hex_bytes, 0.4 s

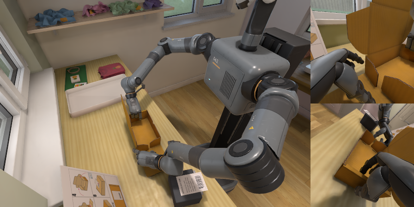R -124 744 665, -2 100 0, 30 1 -95, 12, tips 16 24 122, 25 60 122, 6 44 59, -13 42 58. L -74 748 423, -19 76 62, 98 19 6, 64, tips 15 8 123, 28 -99 125, 6 -44 75, -13 -41 66. Base. Camera 783, -1 69 73, 100 2 0

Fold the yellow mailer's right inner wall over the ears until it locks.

8008027F7800800800C198097FC8088088468118008108A18047FB83A7C88127A07E38058065A08327D680F8008008008008008008008008008008007FD
